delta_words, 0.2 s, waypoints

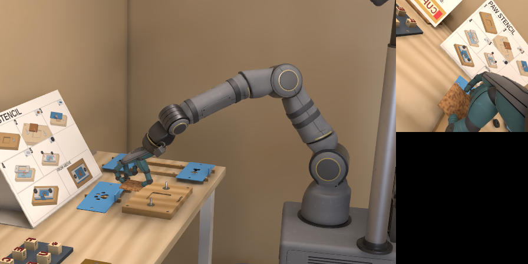R -152 607 1565, 0 100 -1, -96 0 29, 33, tips 13 8 93, 13 69 92, 5 38 53. Base. Camera 1549, 1 28 96, 100 -4 0

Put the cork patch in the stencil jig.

R right 56 down 8 away 98 tipaway 0 close 16t500510498i501490498m500500501 B500500500
